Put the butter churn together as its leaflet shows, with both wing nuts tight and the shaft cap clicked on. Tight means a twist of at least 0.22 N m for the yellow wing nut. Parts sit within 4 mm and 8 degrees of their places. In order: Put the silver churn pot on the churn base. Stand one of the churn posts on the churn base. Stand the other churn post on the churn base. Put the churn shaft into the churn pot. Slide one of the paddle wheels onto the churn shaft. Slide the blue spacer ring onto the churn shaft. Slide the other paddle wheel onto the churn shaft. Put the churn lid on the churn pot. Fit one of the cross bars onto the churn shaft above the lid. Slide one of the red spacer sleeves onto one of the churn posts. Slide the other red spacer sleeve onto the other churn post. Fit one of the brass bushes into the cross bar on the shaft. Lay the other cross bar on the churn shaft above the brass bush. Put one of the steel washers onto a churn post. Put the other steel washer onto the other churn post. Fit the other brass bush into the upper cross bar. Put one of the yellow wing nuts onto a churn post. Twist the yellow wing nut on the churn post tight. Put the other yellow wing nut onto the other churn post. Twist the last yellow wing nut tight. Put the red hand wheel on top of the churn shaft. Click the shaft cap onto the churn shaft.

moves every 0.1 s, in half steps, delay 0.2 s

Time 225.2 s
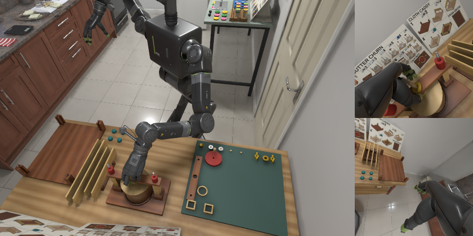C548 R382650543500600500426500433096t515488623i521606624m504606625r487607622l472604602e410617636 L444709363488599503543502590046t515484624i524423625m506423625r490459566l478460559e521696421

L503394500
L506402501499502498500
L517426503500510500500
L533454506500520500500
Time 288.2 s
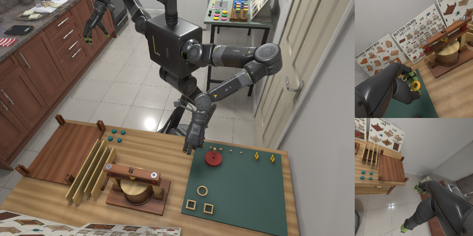C548 R382650543500600500426500433096t515488623i521606624m504606625r487607622l472604602e410617636 L498701390485599503522500598024t515474625i524435626m506435625r489457556l478458551e582627435

L390460455498504501500
L392458454498506501500e407616428
L392458451e393604436
L394458450500506500500e379580444
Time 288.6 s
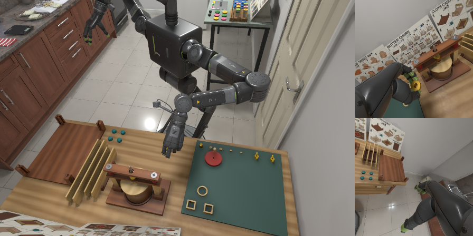C548 R382650543500600500426500433096t515488623i521606624m504606625r487607622l472604602e410617636 L477693381485599504525500597024t515474625i524435626m506435625r489457556l478458551e569650419

L393462449500506500500e373562453
L394462448e375538461
L404472451497504500500
L420486456497504500500
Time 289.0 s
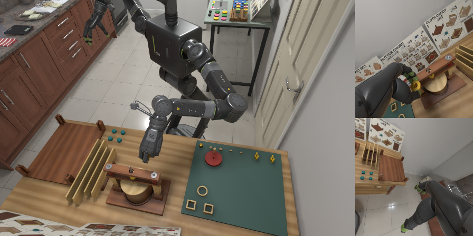C548 R382650542500600500426500433096t515488623i521606624m504606625r487607622l472604602e410617636 L454685370485599505529499596024t515474625i524435626m506435625r489457556l478458551e545663409

L446506469
L470520482
L489518491
hold
